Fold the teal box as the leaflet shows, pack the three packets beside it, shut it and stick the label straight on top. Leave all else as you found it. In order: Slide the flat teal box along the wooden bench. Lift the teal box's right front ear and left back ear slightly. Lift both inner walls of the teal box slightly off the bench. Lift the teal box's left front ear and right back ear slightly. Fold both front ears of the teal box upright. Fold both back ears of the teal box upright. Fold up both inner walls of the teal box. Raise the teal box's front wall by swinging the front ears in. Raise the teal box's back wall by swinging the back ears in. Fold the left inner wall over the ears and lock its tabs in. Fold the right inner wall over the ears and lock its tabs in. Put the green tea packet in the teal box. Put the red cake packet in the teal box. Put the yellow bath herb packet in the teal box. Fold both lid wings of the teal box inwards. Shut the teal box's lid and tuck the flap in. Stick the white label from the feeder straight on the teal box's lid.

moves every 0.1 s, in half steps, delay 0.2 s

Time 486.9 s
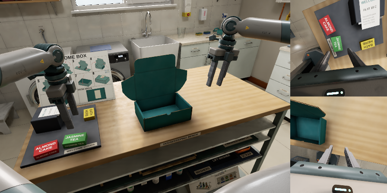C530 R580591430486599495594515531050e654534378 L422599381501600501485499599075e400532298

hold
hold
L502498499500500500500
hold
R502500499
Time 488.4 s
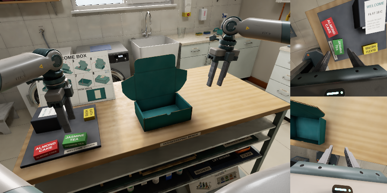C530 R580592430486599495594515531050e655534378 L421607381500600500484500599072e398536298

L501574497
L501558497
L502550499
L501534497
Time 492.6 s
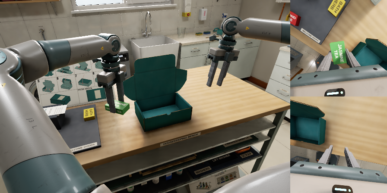C530 R580592430486599495594515531050e655534378 L477597403499600499557501582054e428526333

L672502566502564499500
L671502564502564499500
L671502564502562499500
L671504564502554499500
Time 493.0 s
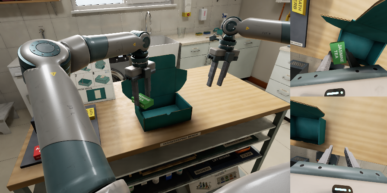C530 R581592430486599495594515531050e655534378 L504598414500600499582501557054e450528348

L663504562502544499500
L618502544502528499500
L568500524e579516522
Le532504507
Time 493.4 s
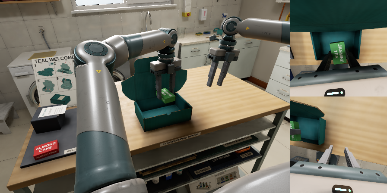C530 R581592430486599495594515531050e655534378 L530599424500600499594501534054e475534359

hold
hold
R499498498
L499498498
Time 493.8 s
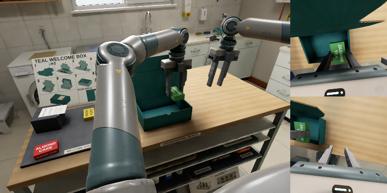C530 R580592430486599495594515531050e654534378 L533599425500600499595500532054e478534359

hold
L495498496
L494498497
hold
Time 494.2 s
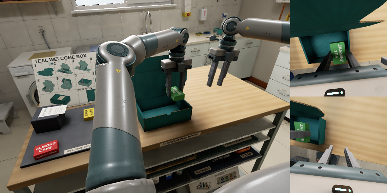C530 R581592430485599495594515531050e655534378 L533599425500600500595500532054e478534359

hold
hold
L498540501500502500500
L497584504
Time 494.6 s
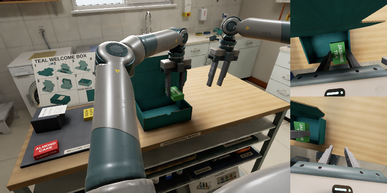C530 R581592430486599495594515531050e655534378 L532599425500600500595500532054e477534359

L495624503500504500500
L497634502
L497620499
L498594497
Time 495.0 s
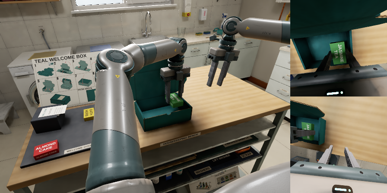C530 R581592431485599495594515531050e655534378 L532614426500600499595500530054e476542362

L500556496
L498526497500500500511
hold
L498494497
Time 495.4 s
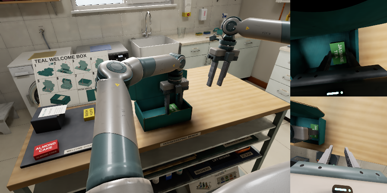C530 R581592430485599495594515531050e655534378 L532626426500600499595500530064e474548364

L498456497e508476493
L499414498
L499378498
L494366494
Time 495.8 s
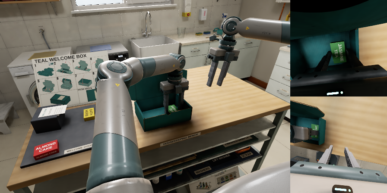C530 R581592431486599495594515531050e655534378 L532622426500600499595500530065e475545363

L473376485
L446396473
L412430462
L390460451500496500500e395468460
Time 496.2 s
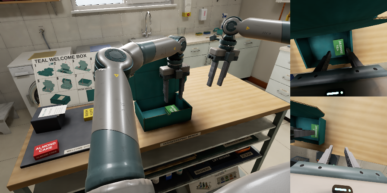C530 R581592430485599495594515531050e655534378 L528601424500600500595500530065e474536359

L378484447503470501500e384472453
L373494445503440501500e385470445
L374498442504416503500
L372498443504406503503
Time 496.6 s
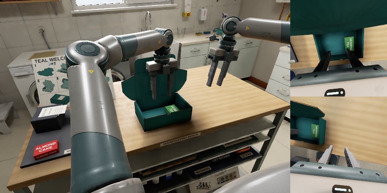C530 R580592430486599495594515531050e654534378 L511598418500600501591500541065e456530352

L371498442504402503500
L372498443504400503504e410474429
L371500442504398503500e416474428
L374498442504398503504e422476427
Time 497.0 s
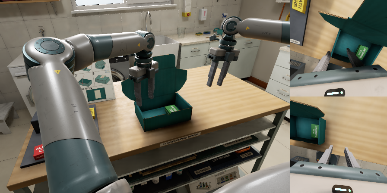C530 R580592430485599495594515531050e655534378 L489598408497600503553499585072e439525341

L372498443504400503500e427480426
L372498443504400503505
L373498445504400503500
L373498445504400503504
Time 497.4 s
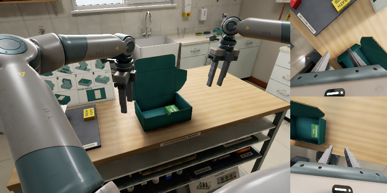C530 R580592430485599495594515531050e655534378 L469598400495600503501497600081e427521329

L373498445504400503500e442494425
L372498443504400500504e438506427
L374498442503400498500e432526428
L374500442503400496505e428542428
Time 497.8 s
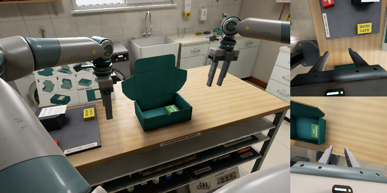C530 R580592430485599495594515531050e655534378 L452598393493600502455495589089e417520316

L372500443502400495500e432544428
L373500445503400496504e434552431
L373498445503400496500
L375498444503400496505
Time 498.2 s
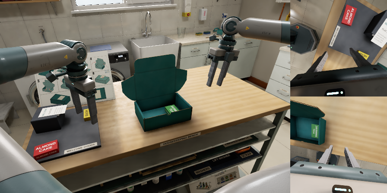C530 R580592430486599495594515531050e655534378 L432598384495600500416496553098e405526304

L375498444503398496500
L375498444503398496500e458544434
L375500444503400496500e461548439
L378500447503406496500e467544445
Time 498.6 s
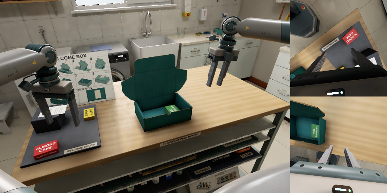C530 R580591430486599495594515531050e655534378 L412598376498600500400498501103e397533292

L411500460501430497500e480526461
hold
L482496489
L498496497
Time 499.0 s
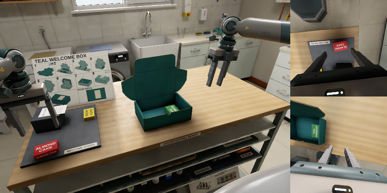C530 R580591430486599495594515531050e655534378 L396599369501600500408501460103e393538284

hold
hold
hold
hold
L503498498
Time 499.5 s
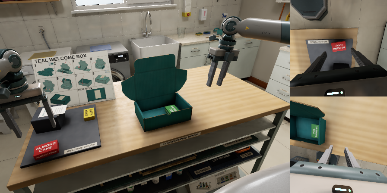C530 R580591430486599495594515531050e654534378 L396598369500600500409500458103e393538284

hold
L504496500
L503496498
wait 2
L502534499
L500570500
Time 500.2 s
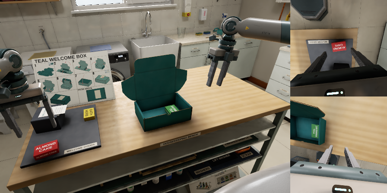C530 R580591430486599495594515531050e654534378 L396598369500600500409500458103e393538284

L499602498e485552506
L499610498500500500497e484558504
L499594498
L502574499
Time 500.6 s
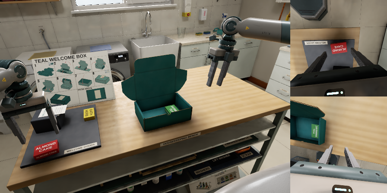C530 R580592430486599495594515531050e654534378 L396611369500600500409500458100e391544284

L502558499
L502548499
L502532499
L502516499502500499497
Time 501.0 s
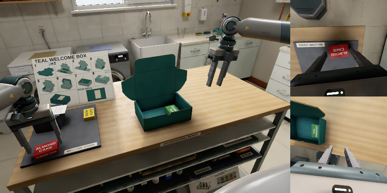C530 R580591430486599495594515531050e654534378 L396623369500600500409500458100e390549284

hold
L503500496500500500497
hold
L502500499500500500497
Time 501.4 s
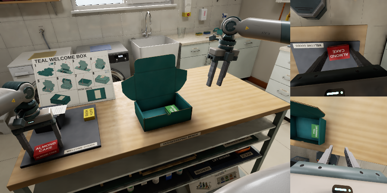C530 R580591430486599495594515531050e654534378 L396624369500600500409500458094e389550284

L502498499
L502498499500500500497
hold
L501496497500500500497
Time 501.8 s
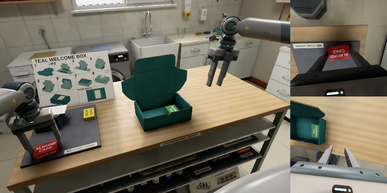C530 R580592430486599495594515531050e654534378 L396625369500600500409500458088e389550284

hold
L502498499500500500497
hold
L502498499
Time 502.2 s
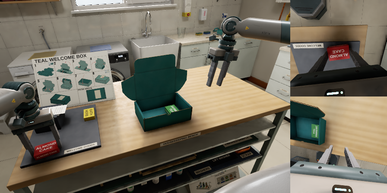C530 R580592430486599495594515531050e654534378 L396625369500600500409500458084e389550284

L502498499501500502497
hold
L502492499
L502448499
L503396498500500500500
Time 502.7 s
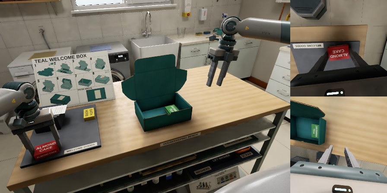C530 R580591430486599495594515531050e654534378 L396625369500600500409500458083e389550284

L516350505500510500500e518442511
L534338511500522500500e525432525
L574370530500542500500e533434546
L612416548500560500500e538446568
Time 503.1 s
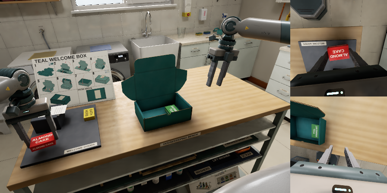C530 R580591430486599495594515531050e655534378 L397607370500600500408500462083e391544285

L644460561500572500500e543458588
L660486569500576500500e549466599
L665498570500578500500e553474608
L667502569500578500500e560478611
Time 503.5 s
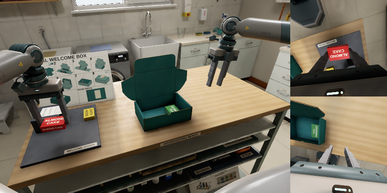C530 R580592430486599495594515531050e654534378 L416596379500600500400500495083e397536295

L668502571500578500500e568478613
L665502570499578498500
L666502572501578497500
L665504570501578497500
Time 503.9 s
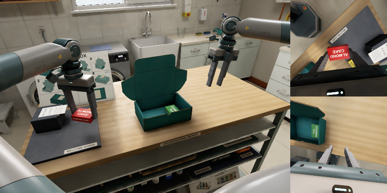C530 R580591430486599495594515531050e654534378 L442597390499600500407499537083e407532312

L665504570502578499500e597500615
L665504570502578499500e607500614
L666502572502578499500e617502611
L666502572502578499500
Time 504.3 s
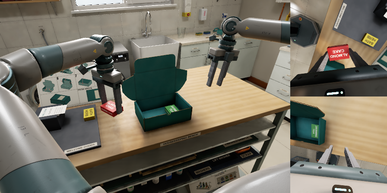C530 R580592430486599495594515531050e655534378 L467598401500600500431500572083e421531330

L665504570502568499500
L659504567502554499500
L620502550502534499500
L571500529502518499500
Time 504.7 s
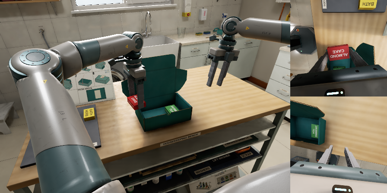C530 R580592430486599495594515531050e655534378 L493599413500600500463500593083e441532346

hold
L504498500
hold
hold
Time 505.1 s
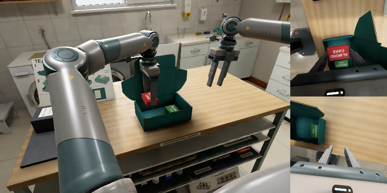C530 R581592430486599495594515531050e655534378 L502599417500600500470500595083e448533350

hold
hold
hold
L495496496
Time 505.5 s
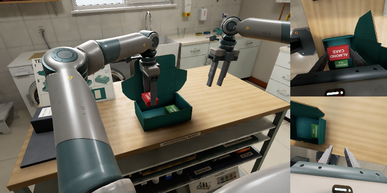C530 R581592430485599495594515531050e655534378 L503599417500600500470500595083e448533350

hold
hold
hold
hold
L499542498
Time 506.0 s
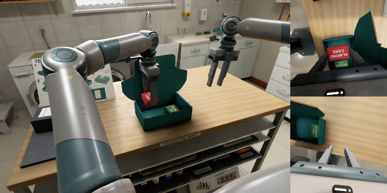C530 R581592430485599495594515531050e655534378 L502599417500600500470500595083e448533350

L499586498
L499626498e490562519
L498636497
L498618497
L500592496
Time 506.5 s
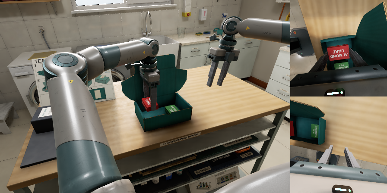C530 R581592430485599495594515531050e655534378 L502612417500600500470500595083e446541352

L498556497
L498528497500500500511
hold
L499494498
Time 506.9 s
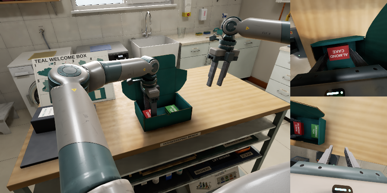C530 R581592430486599495594515531050e655534378 L502626417500600500470500595083e445547354

L499456498
L499410498
L495366496
L486348492
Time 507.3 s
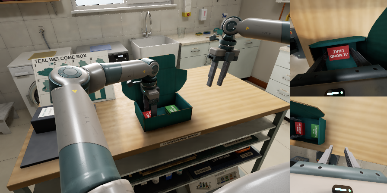C530 R581592430486599495594515531050e655534378 L502624417500600500470500595094e446545353

L448366477e474436462
L405402462e437454446
L363446460500502500500e409480436
L339476466e402502436
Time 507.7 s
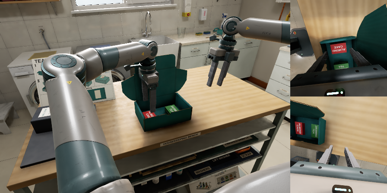C530 R581592430485599495594515531050e655534378 L499603415500600500470500595094e442534348

L329492490e415518447
L327498510500500500503e434524459
L329498530e455528477
L329500543500500500500e473532492
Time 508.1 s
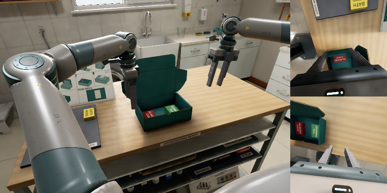C530 R580592430486599495594515531050e655534378 L474598411500600500471500596094e428535338

L331500551e491532509
L332500555e508530523
L331500554
L338500547501502502503
